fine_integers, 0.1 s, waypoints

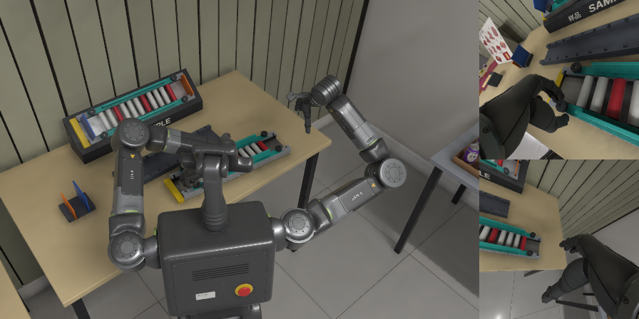R 473 -368 267, 0 0 -100, 100 0 0, 96, tips 15 -12 123, 21 106 124, 4 106 125, -13 107 122, -28 104 102. L 422 8 54, 0 1 -100, -36 -93 -1, 32, tips 15 -23 124, 24 -70 126, 6 -70 125, -10 -40 66, -21 -39 59. Base. Camera -640 95 1260, 69 -15 -71, -19 -98 3
47331,-36794,26714,-22190,-22190,8,9600,1497,-1204,12306,2110,10564,12424,396,10632,12533,-1253,10668,12163,-2813,10436,10223,42239,807,5442,-30820,5706,-32,3175,1506,-2341,12387,2354,-7028,12552,609,-7003,12506,-971,-3988,6609,-2105,-3889,5945,0,0,0

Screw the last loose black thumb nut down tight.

47331,-36773,26723,-22199,-22188,10,9600,1492,-1200,12307,2112,10562,12425,393,10631,12533,-1256,10666,12164,-2815,10434,10224,42337,864,5484,-30780,5912,-32,2295,1515,-2528,12386,2354,-6722,12552,608,-6849,12505,-971,-4088,6609,-2105,-3989,5945,25,-39,-2
